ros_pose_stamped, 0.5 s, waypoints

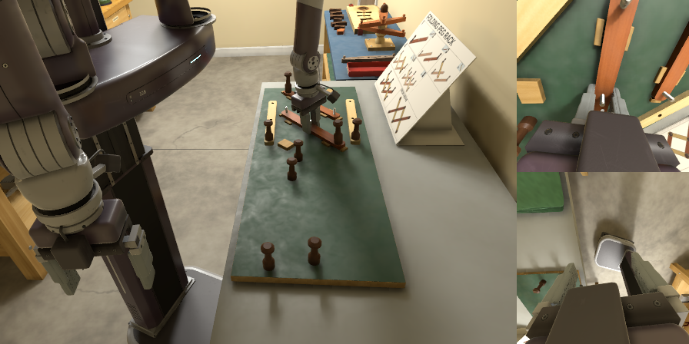R 270 -363 227, 0 0 -100, -88 -47 0, 94. L 297 397 40, 5 12 -99, 46 88 13, 27. Base. Camera 608 -536 633, -38 69 -61, 90 43 -7
right_pose: {position: {x: 0.2704, y: -0.3630, z: 0.2273}, orientation: {x: 0.858, y: -0.514, z: 0.001, w: 0.001}}
right_gripper: {position: 0.0940}
left_pose: {position: {x: 0.2969, y: 0.3971, z: 0.0403}, orientation: {x: 0.239, y: 0.969, z: 0.066, w: 0.011}}
left_gripper: {position: 0.0271}
base: {forward: 0.0000, left: 0.0000, turn_left: 0.000}

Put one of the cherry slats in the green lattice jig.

right_pose: {position: {x: 0.2703, y: -0.3628, z: 0.2274}, orientation: {x: 0.858, y: -0.514, z: 0.001, w: 0.000}}
left_pose: {position: {x: 0.2968, y: 0.3992, z: 0.0337}, orientation: {x: 0.239, y: 0.971, z: 0.006, w: 0.004}}
left_gripper: {position: 0.0000}
